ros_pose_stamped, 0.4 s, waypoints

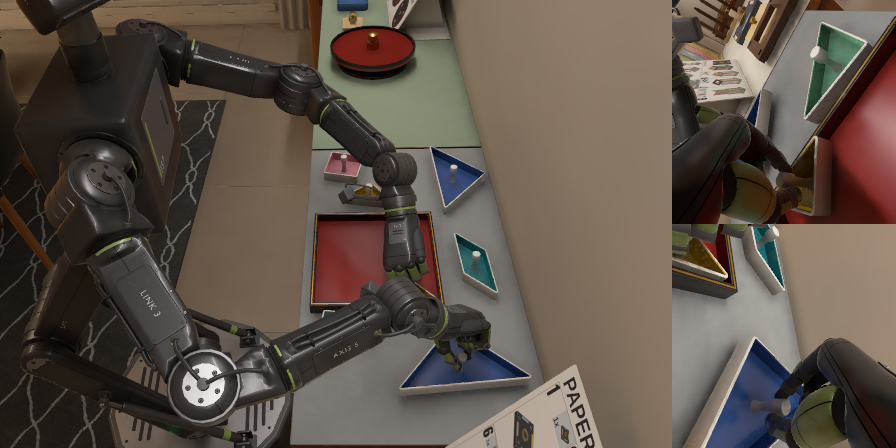R 595 -336 51, 22 -28 -93, 78 62 0, 4, tips 16 32 124, 16 58 125, 6 44 68, -10 40 59, -21 39 54. L 527 -168 47, 29 -16 -94, 28 96 -8, 3, tips 15 -34 125, 16 -60 125, 6 -45 63, -10 -43 56, -22 -42 51. Base. Camera 369 -861 912, 3 71 -70, 100 -7 -3
right_pose: {position: {x: 0.5952, y: -0.3358, z: 0.0514}, orientation: {x: 0.427, y: 0.885, z: -0.081, w: 0.164}}
right_gripper: {position: 0.0042}
right_thumb: {thumb_x: 0.0157, thumb_y: 0.0316, thumb_z: 0.1241}
right_index: {index_x: 0.0158, index_y: 0.0577, index_z: 0.1254}
right_middle: {middle_x: 0.0064, middle_y: 0.0439, middle_z: 0.0676}
right_ring: {ring_x: -0.0096, ring_y: 0.0398, ring_z: 0.0593}
right_little: {little_x: -0.0211, little_y: 0.0395, little_z: 0.0541}
left_pose: {position: {x: 0.5275, y: -0.1678, z: 0.0468}, orientation: {x: 0.133, y: 0.977, z: -0.063, w: 0.155}}
left_gripper: {position: 0.0034}
left_thumb: {thumb_x: 0.0152, thumb_y: -0.0344, thumb_z: 0.1246}
left_index: {index_x: 0.0158, index_y: -0.0604, index_z: 0.1253}
left_middle: {middle_x: 0.0065, middle_y: -0.0451, middle_z: 0.0631}
left_ring: {ring_x: -0.0099, ring_y: -0.0431, ring_z: 0.0557}
left_little: {little_x: -0.0218, little_y: -0.0418, little_z: 0.0509}
base: {forward: 0.0000, left: 0.0000, turn_left: 0.000}

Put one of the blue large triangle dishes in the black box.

right_pose: {position: {x: 0.5948, y: -0.3353, z: 0.0981}, orientation: {x: 0.427, y: 0.885, z: -0.080, w: 0.164}}
right_gripper: {position: 0.0000}
right_thumb: {thumb_x: 0.0157, thumb_y: 0.0406, thumb_z: 0.1222}
right_index: {index_x: 0.0169, index_y: 0.0492, index_z: 0.1226}
right_middle: {middle_x: 0.0064, middle_y: 0.0440, middle_z: 0.0631}
right_ring: {ring_x: -0.0096, ring_y: 0.0412, ring_z: 0.0567}
right_little: {little_x: -0.0214, little_y: 0.0413, little_z: 0.0510}
left_pose: {position: {x: 0.5274, y: -0.1676, z: 0.0468}, orientation: {x: 0.133, y: 0.977, z: -0.063, w: 0.155}}
left_gripper: {position: 0.0000}
left_thumb: {thumb_x: 0.0172, thumb_y: -0.0444, thumb_z: 0.1216}
left_index: {index_x: 0.0173, index_y: -0.0526, index_z: 0.1233}
left_middle: {middle_x: 0.0064, middle_y: -0.0447, middle_z: 0.0633}
left_ring: {ring_x: -0.0100, ring_y: -0.0433, ring_z: 0.0555}
left_little: {little_x: -0.0214, little_y: -0.0418, little_z: 0.0509}
base: {forward: 0.0000, left: 0.0002, turn_left: 0.000}
